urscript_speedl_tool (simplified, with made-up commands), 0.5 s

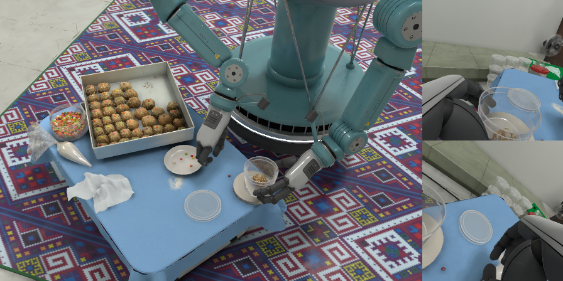R 14 796 707, 0 100 0, -59 0 -81, 2, tips 18 35 106, 18 59 107, 6 43 74. L 140 811 653, -75 61 25, 31 0 95, 68, tips 15 -6 125, 21 -90 125, 4 -88 125. Camera 851, 1 72 70, 100 -2 0

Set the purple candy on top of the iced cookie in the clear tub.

right: speedl(in_tool([0.000, 0.000, 0.000, 0.00, 0.00, 0.00]), a=5)
right: rq_move(250)
right: set_thumb([0.000, 0.000, 0.000])
right: set_index([0.000, 0.000, 0.000])
right: set_middle([0.000, 0.000, 0.000])
left: speedl(in_tool([0.000, 0.000, 0.000, 0.00, 0.00, 0.00]), a=5)
left: rq_move(62)
left: set_thumb([-0.002, 0.020, 0.000])
left: set_index([0.001, -0.016, -0.001])
left: set_middle([0.000, -0.006, 0.000])
